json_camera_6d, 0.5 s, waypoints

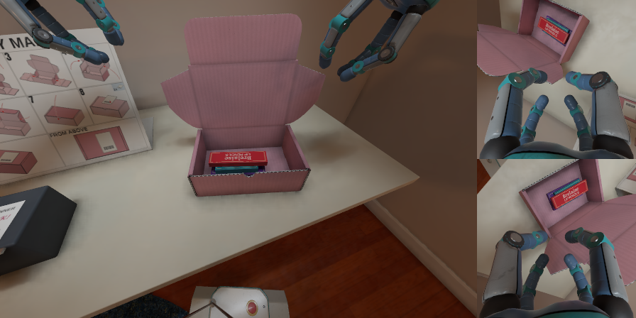R 150 -145 243, -41 59 69, -33 -80 49, 36, tips 0 -25 123, 24 0 123, 0 24 123, -25 0 123. L -197 -166 233, 57 50 65, -24 86 -46, 37, tips 0 25 123, 25 0 123, 0 -25 123, -25 0 123. Base. Head 2 46. Camera 312, -3 -69 -72
{"right": {"position": [0.150, -0.145, 0.243], "rotation": [-0.849, 0.031, -0.527, -0.334, -0.804, 0.492], "gripper": 0.036, "thumb": [0.000, -0.025, 0.123], "index": [0.024, 0.000, 0.123], "middle": [0.000, 0.024, 0.123], "ring": [-0.025, 0.000, 0.123]}, "left": {"position": [-0.197, -0.166, 0.233], "rotation": [0.787, -0.108, -0.608, -0.236, 0.857, -0.458], "gripper": 0.037, "thumb": [0.000, 0.025, 0.123], "index": [0.025, 0.000, 0.123], "middle": [0.000, -0.025, 0.123], "ring": [-0.025, 0.000, 0.123]}, "base": [0.000, 0.000, 0.000], "head": [0.039, 0.799]}

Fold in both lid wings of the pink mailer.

{"right": {"position": [0.210, -0.189, 0.289], "rotation": [-0.688, 0.328, -0.647, -0.610, -0.745, 0.271], "gripper": 0.036, "thumb": [0.000, -0.025, 0.123], "index": [0.025, 0.000, 0.123], "middle": [0.000, 0.025, 0.123], "ring": [-0.025, 0.000, 0.123]}, "left": {"position": [-0.194, -0.174, 0.281], "rotation": [0.726, 0.250, -0.640, -0.516, 0.813, -0.269], "gripper": 0.037, "thumb": [0.000, 0.025, 0.123], "index": [0.026, 0.000, 0.124], "middle": [0.000, -0.026, 0.123], "ring": [-0.025, 0.000, 0.123]}, "base": [0.000, 0.000, 0.000], "head": [0.038, 0.799]}
